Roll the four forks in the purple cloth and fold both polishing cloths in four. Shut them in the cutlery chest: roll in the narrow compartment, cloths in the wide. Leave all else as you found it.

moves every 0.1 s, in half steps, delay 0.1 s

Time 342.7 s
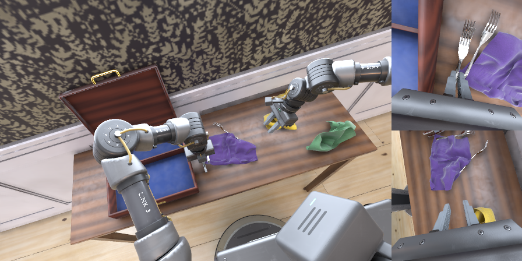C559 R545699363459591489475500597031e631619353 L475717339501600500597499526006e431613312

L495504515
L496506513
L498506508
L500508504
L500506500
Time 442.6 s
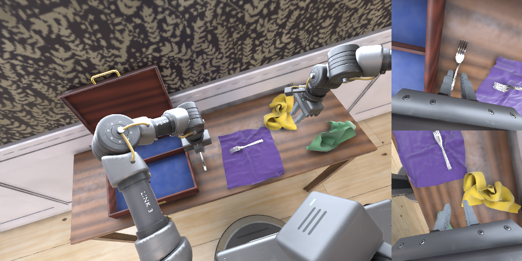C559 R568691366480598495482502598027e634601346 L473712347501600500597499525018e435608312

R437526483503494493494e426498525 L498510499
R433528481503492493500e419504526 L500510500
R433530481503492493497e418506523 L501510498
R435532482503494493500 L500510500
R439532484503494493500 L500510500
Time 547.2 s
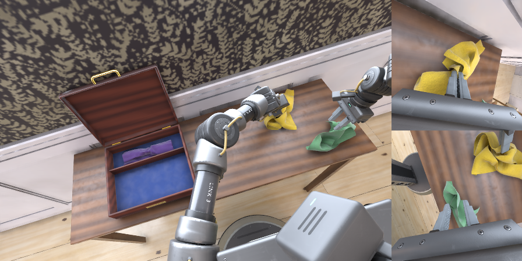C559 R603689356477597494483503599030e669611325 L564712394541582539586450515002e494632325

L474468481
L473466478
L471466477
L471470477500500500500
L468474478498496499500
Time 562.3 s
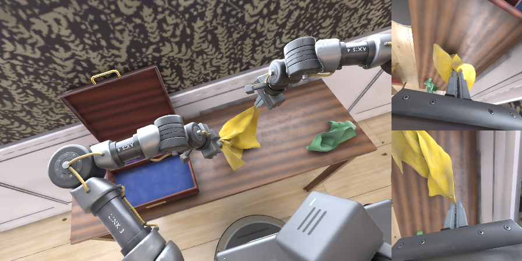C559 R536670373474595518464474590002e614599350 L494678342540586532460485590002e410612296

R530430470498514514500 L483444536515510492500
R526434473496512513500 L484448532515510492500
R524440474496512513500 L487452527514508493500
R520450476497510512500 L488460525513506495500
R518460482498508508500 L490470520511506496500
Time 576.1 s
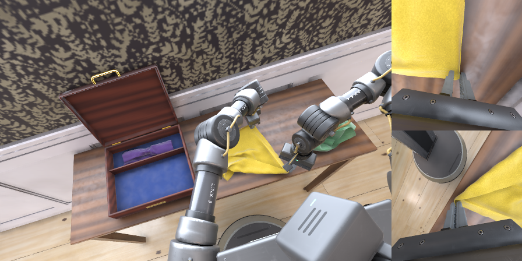C559 R561716323493599487414500551002e617626358 L532721380515599500471504596014e494633324

L500504496
L500504496500500500497
R500500500500498500500 L500504496
L501504494
hold
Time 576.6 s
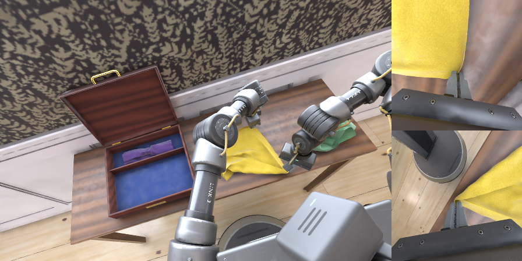C559 R561716323493599487414500551002e617626358 L533721379515599500471504596004e493632325

L500504496
L502504496
hold
hold
hold
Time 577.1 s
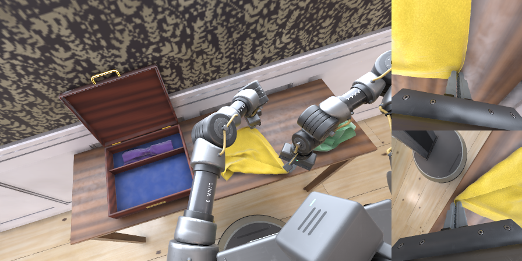C559 R561716323493599487414500550002e617626358 L533721378515599500471504596004e493632325

L496494494503500499500
L495482491506500496500
L492470489509500495495
L493466488510500494500
L494468488509500495500
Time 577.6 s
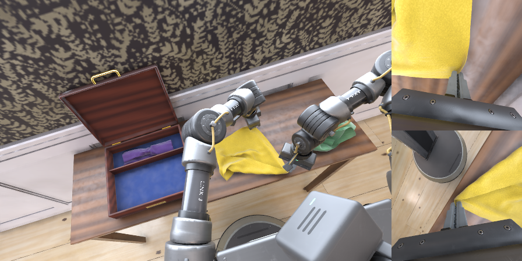C559 R561716323493599487414500550002e617626358 L532716376517598506471500596001e483627325

R500500500 L495474491507500495500
L498484495
hold
hold
hold
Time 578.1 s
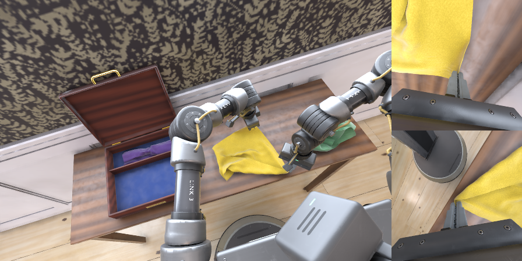C559 R561716323493599487414500550002e617626358 L531713375520598509471497596001e477624325

R501492503501492503500 L494492495503502499500
R501484503502486505500 L488484492504502497500
R500476504503480508500 L483478490503504495500
R500474504504478511500 L484478488503506493500e456478494
R502474505504476511500 L482476487503506493500
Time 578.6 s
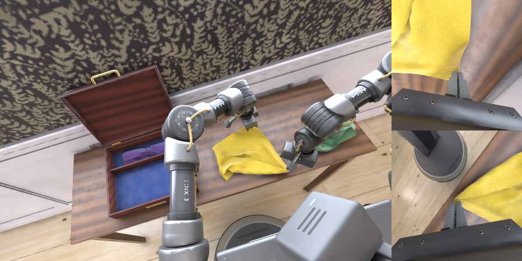C559 R561712324489599488408495539002e621624356 L528709373523597511474496596001e470621325

R504474506504476511500 L480474486503506493500
R502470505504474511500 L478472485503506493500
R502468505504472511500 L476472484506508492500
R502468505506470512500 L476472484506508492500
R503468508507470512500 L477472482504508491500
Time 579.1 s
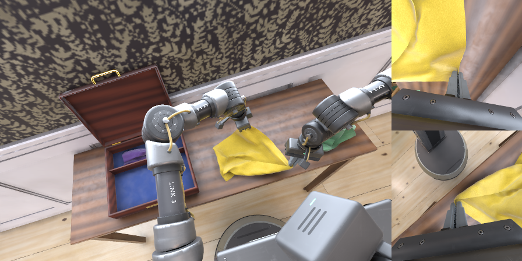C559 R562704325482598488403484517002e630620354 L523703370530595513479493597001e457616322

R503468508507470512500e535480483 L477470482504506491500
R504466506507470512500 L477468482506506492500
R503464508507470512500 L477468482506506492500
R501464507509468513500 L477468482504508491500
R503466508509468513500 L477468482504508491500
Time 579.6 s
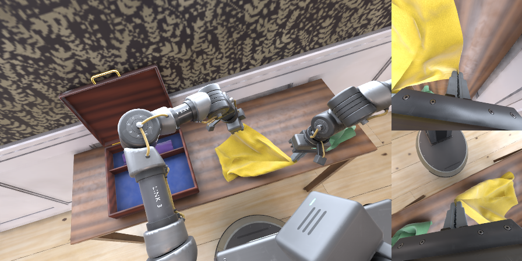C559 R563696328475596489404473489002e639616349 L517695365537591516484490598001e444613318

R503466508509468513500 L476468484506506492500
R503466508509470513500 L477468482506504492500
R502466510511470514500 L480468482504504491500
R502466510511470514500 L482470482504504491500e460488477
R502468510512470512500 L484470483504504491500e463486476
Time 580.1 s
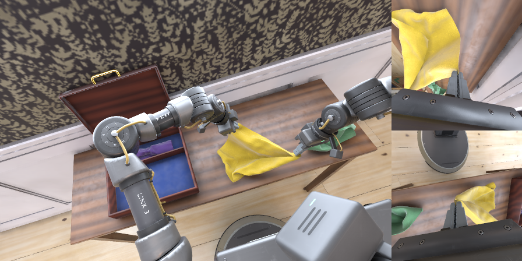C559 R564687330466593489415465462002e648615344 L512687361545587519487486598001e432610312

R500468509512472512500 L485470484504502491500
R501468507512474512500 L488470483504502491500
R500468509512472512500 L489470481504502491500
R502470510512472512500 L491470482503500490500
R503470512513472515500 L491470482503498490500
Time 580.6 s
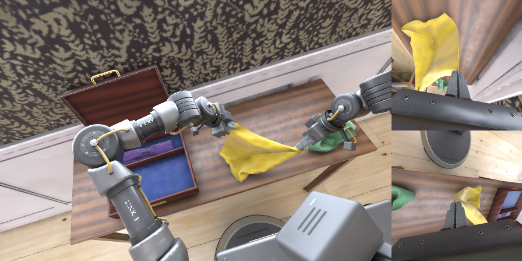C559 R564679332459590490431462439002e655615340 L509679357552583521487483598001e424608306

R502468514515472516500 L492470480503498490500
R501468516515472514500 L492468479501498489500
R499466515515472514500e520496481 L492468479501498489500
R498466517517472515500 L492466479502498487500
R499466515517470515500 L493466477502498487500
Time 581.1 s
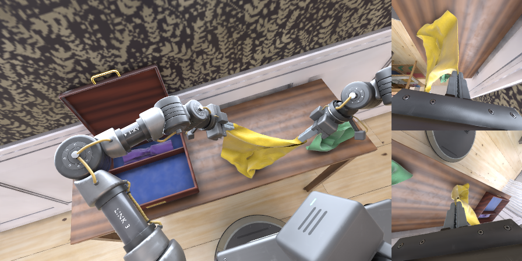C559 R564671336450586490453463420002e661615334 L507671352559577524483483597001e415608299

R501468516519470516500 L494466475502498487500
R500466518519472516500 L496466476499496488500
R500468518519474516500 L495468478499496488500
R499468520519474516500 L495468478500496487500
R500468518519474516500 L496468476500498487500e474498470
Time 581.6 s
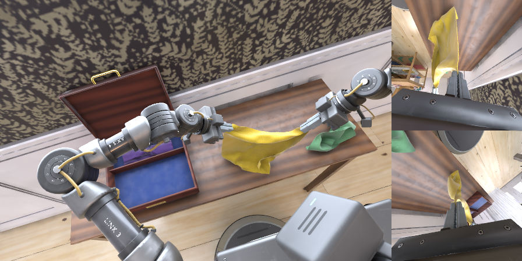C559 R564663341441580490479473406002e666617331 L506663346566571526478485596001e408609292

R498468517520474514500 L496470476499496488500
R498470517520476514500 L497470479501496489500
R498472517520478514500 L497470479501496489500
R500472518520478514500 L496470480499498488500
R499474515518480513500 L497472479498498490500
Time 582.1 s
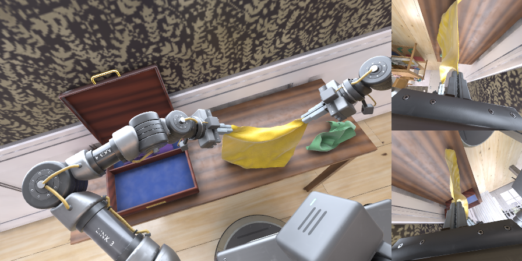C559 R564655345433574490502489401002e669618328 L505655340572564528474487596001e403609286

R499476515516482512500 L496476480498498490500
R499478515516484512500 L498476481500498491500
R498478513515484510500 L498480486500498491500
R499480511515486510500 L498480486499498493500
R500482509514488509500 L497482488499498493500
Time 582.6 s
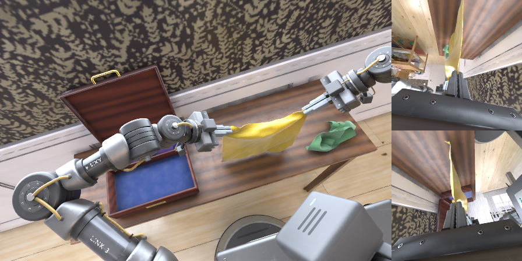C559 R564650348428568490517504402002e670619327 L504650336576559529471490595001e399610281

R501486507510490507500 L498484490
R500492504507494503500 L501492494500500496500
hold
hold
hold
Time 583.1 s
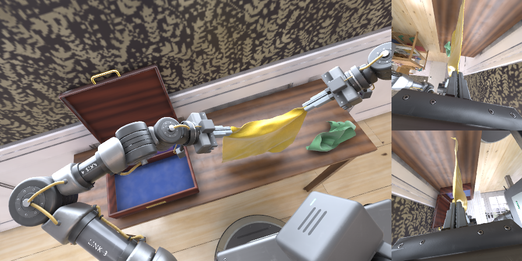C559 R564648350426566490521510403002e670619327 L504648335577556529470491595001e398610279

hold
hold
hold
hold
hold
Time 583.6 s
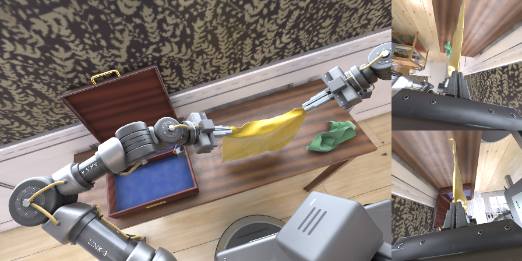C559 R564648350426566490521510403002e670619327 L504648335577556529470491595001e398610279

hold
hold
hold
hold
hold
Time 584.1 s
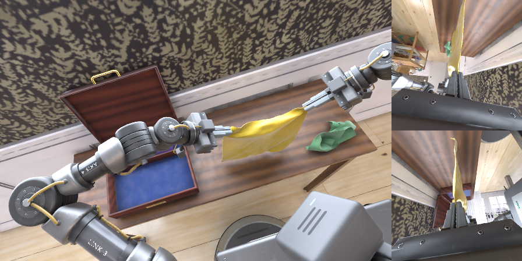C559 R564648350426566490521510403002e670619327 L504648335577556529470491595001e398610279

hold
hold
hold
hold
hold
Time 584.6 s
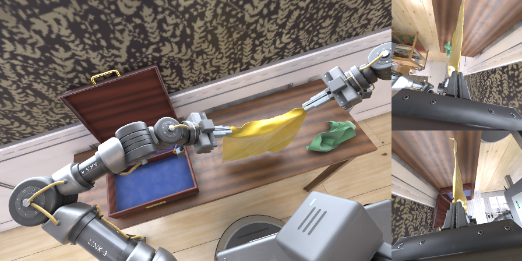C559 R564648350426566490521510403002e670619327 L504648335577556529470491595001e398610279

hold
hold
R504502487498500499500e507494490 L502502487
R506504474 L506504474
R509504462498498499500 L509504462497500501500
R512504457498498499500 L510504456
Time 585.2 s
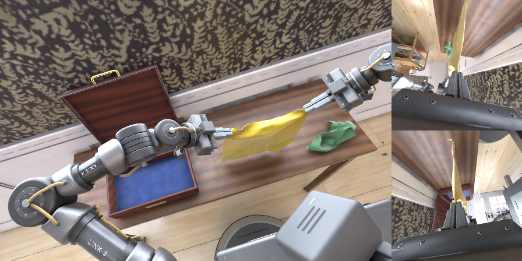C559 R564648346426567490521509403002e672619324 L505648331577556529470491595001e397610278

R512506457496498500500 L509506458496502500500
R510508460 L510508460e495496491
R506508469 L508510469498502499500e496496494
R503510479 L506510478
R503514490498498499500 L503512490
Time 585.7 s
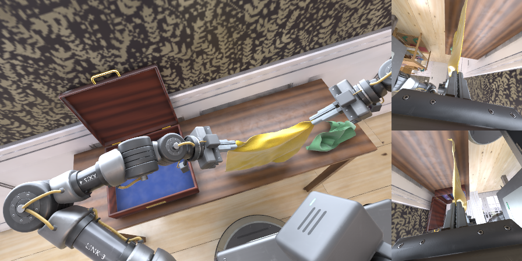C559 R567650337426566488522507403002e676621320 L507650322577557527471493596001e396610276

R501518498 L500518500
R499520506 L497522505
R497522510 L498522508
R498520514 L496520513
R496518518503502499500 L495518520
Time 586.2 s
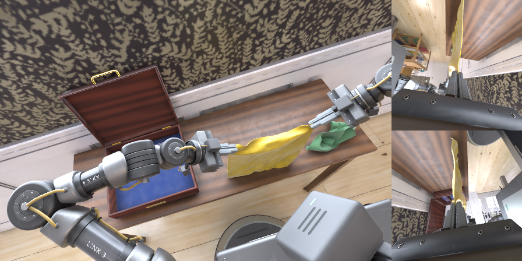C559 R567655338427567487523506403002e676623321 L507655322578557527471493596001e396613278

R494516526504502500500 L492516527502498501500
R491516533505502498500 L492516531503498504500
R491516538 L492518536503498504500
R490518540505502498500 L491520538503498504500
R490524540 L490522540
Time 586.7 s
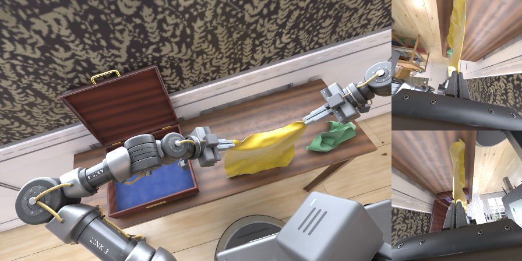C559 R565659345427568489522508403002e672624326 L505659330576558529471492595001e397616281

R491528538 L490526540503498504500
R490532540503502499500 L490532540e507512514
R489536541504502497500e481504522 L489536541503498504500
R489538541504502497500e481504522 L488538543
R490540544504502497500e481506522 L488540543501498503500
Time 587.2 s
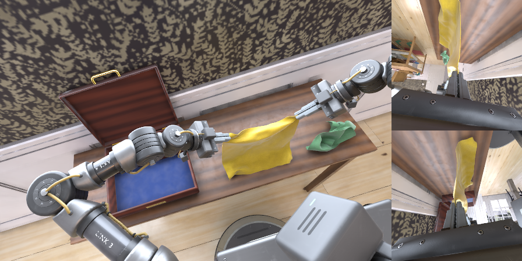C559 R562667355428569492521510403002e668625331 L503667340574559531470489595001e399620285

R490542544 L488542543501498503500
R490540544504502497500 L490540544503498504500
R488538543505502498500 L490538544503498504500
R488538543505502498500 L488538543502498505500
R488540543504502497500 L488540543502498505500
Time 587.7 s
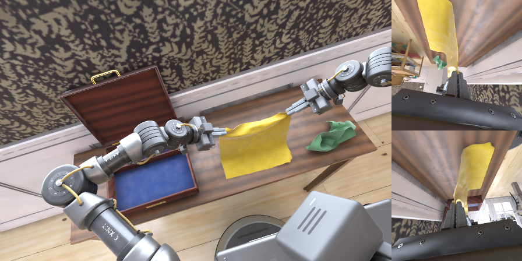C559 R559677366429570495520513403002e662628337 L500677351573561532469487594001e401626290

R489542546504502495500 L489540546501498507500
R490540544 L490540544501498507500
R490536540504502497500 L490536540502498505500
R493530534504502497500 L490530535502498505500
R492524527 L492524527500498504500
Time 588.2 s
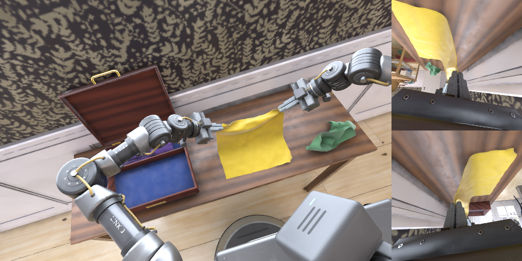C559 R557687377431572497519515403002e656632342 L497687362569564534469485594001e405630296

R497514516 L495514515
R499506506503500499500
hold
hold
hold
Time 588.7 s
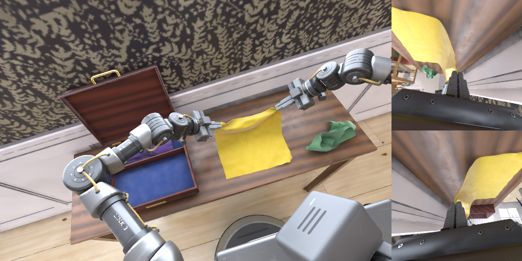C559 R556690380431573499519516403002e654632343 L496689365568565534468485594001e406631297

hold
R503498490499496497500 L502498492502504501500e497488496
R504496478499492497500 L502498481503508504500e499488497
R506494469502490496500 L504496473504512506500e497486496
R506494465502490496500 L505496467504514506500
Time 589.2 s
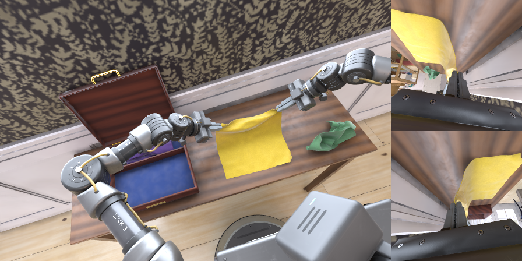C559 R557689376433574496523516404002e655631343 L497689362568566532473482595001e406629296

R507496463502488496500 L506496465505516507500
R507498461502486496500 L505496467505518507500
R508498464502486496500 L505496467508518506500
R507498466504486497500 L505498467508518506500
R506500465506486496500 L505502467510520507500
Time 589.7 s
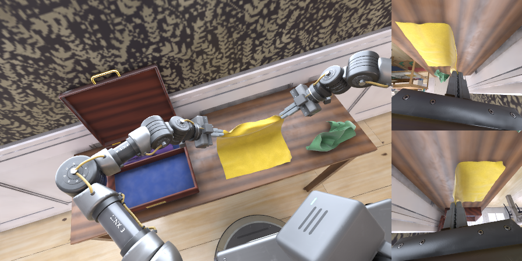C559 R558688367436576490534517408002e657630341 L498688353568568526488476596001e405626294

R506502465506484496500 L507504468511520510500
R507508466507484495500 L507508468511522510500
R507512468507484495500 L506510469513522511500
R507514468510482494500 L506514469515524511500e504490502
R507516468510482494500e498490499 L506516469515526511500e505488503
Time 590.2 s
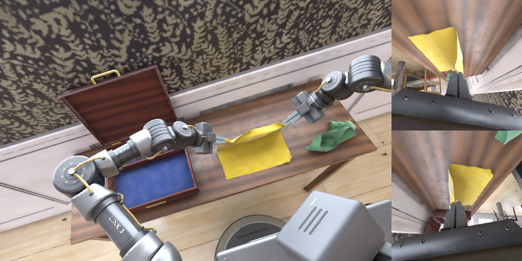C559 R560691359441579487547522414002e658629340 L500690346566572520509465593001e405624294

R507518468510480494500 L506518469515526511500e505490503
R506518469510482494500 L505518471516524512500
R505518471512482494500 L505518471516524512500
R504518473512482494500 L504518473517524510500
R505518476511482496500 L503520475515522510500
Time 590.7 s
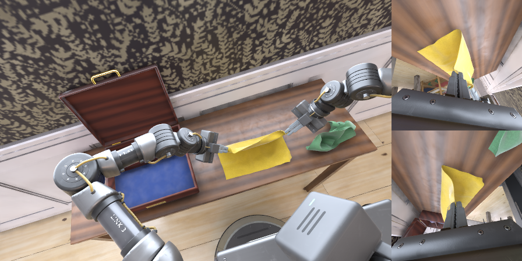C559 R562695352447584486561527425002e657628341 L501695338563576517532455583001e406623295

R505518476511484496500 L505520476515522510500
R505520476512484494500 L504520478515522510500
R506520478512484494500 L503520479515522510500
R505522480511484496500 L503520479515520510500
R503522479511484496500 L502522481513520511500
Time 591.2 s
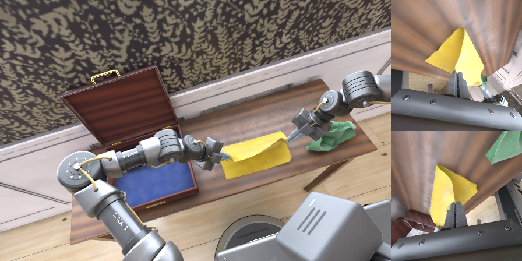C559 R563700346452587487572531438002e656629341 L502700333559579516550448569001e408624297

R503522479509484495500 L503522479513522511500
R504522482509486495500 L504522482513522511500
R504522482509486495500 L504522482514522509500
R504522482512484494500 L504522482514522509500e512500512
R504524482510482494500 L502524481515524511500
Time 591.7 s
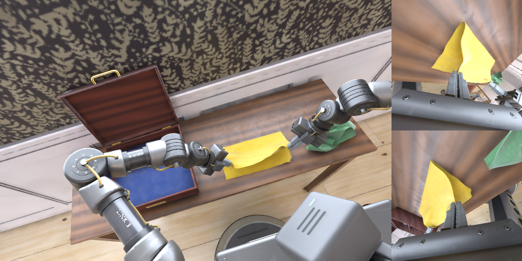C559 R564706341457590489581533450002e654630343 L503706328555582514567446552001e410625300

R503524479510482494500 L502524481515524511500
R503526479509484495500 L502526481515524511500
R504524482509484495500 L502526481513524511500
R503522484509486495500 L503522484511522510500
R502518487506488496500 L502518486509518509500
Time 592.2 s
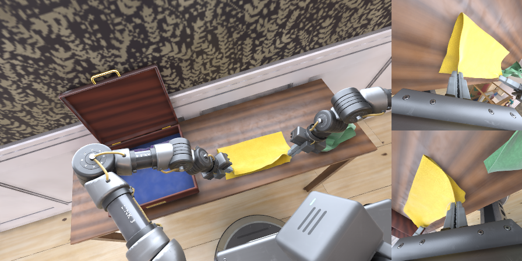C559 R565712337462592490588532465002e650632346 L504712324550586513580449530001e414626303

R501510494504492497500 L502510492506510505500
hold
L500500500500502500500
hold
hold
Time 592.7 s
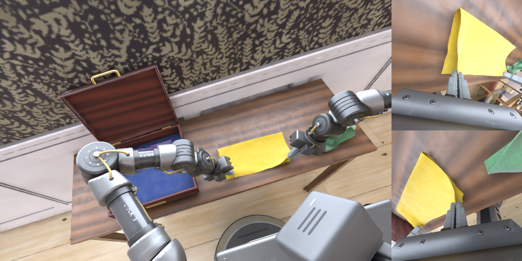C559 R565713336464593490590532469002e649633347 L504714323549586512583450525001e415627304

hold
R501506498 L500506500501500498500
R500512496499500502500 L499512497
R500516496500500504500 L499516497502500496500
R502516496500500504500 L499516497
R502514496498500504500 L499516497500500496500
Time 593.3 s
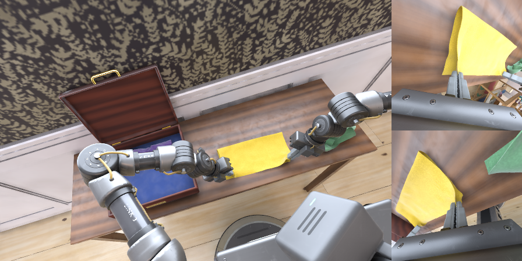C559 R565716335462592490589533469002e650636346 L504716322550585513582448525001e413630303

R499512497e503508499 L499514497
R498508499499500502500e504500500
hold
hold
hold
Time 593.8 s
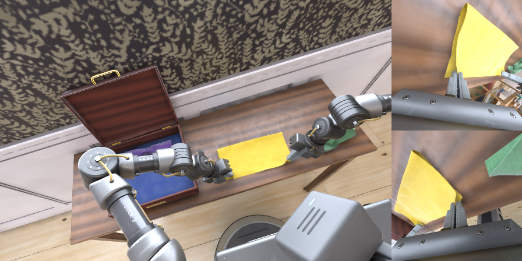C559 R565718335461591489588534468002e651636346 L504718322552585513581447525001e412633303

hold
R500498500500500500510 L500500500500500500510
R501498498500500500512 L500498500500500500512
R501496498 L500496500
R503496499500500500504 L498494499500500500504
